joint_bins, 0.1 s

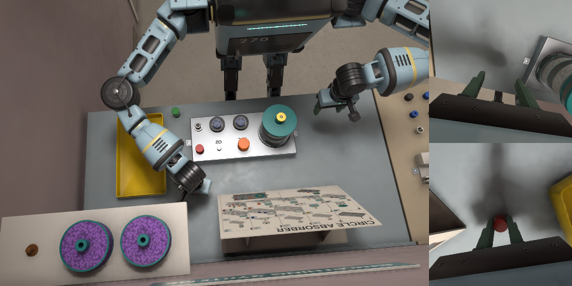R joints 97 45 -91 87 81 -80 63, 538 -283 19, 0 0 -100, -34 -94 0, 28. L joints 123 48 -105 137 -88 80 -90, 328 181 131, 0 0 -100, 4 -100 0, 65. Torso joints 456. Base. Camera 736 -205 1133, -31 0 -95, 7 100 -2

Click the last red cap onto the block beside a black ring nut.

129 129 129 130 129 126 129 35 128 128 128 128 128 128 128 152 128 128 128 128
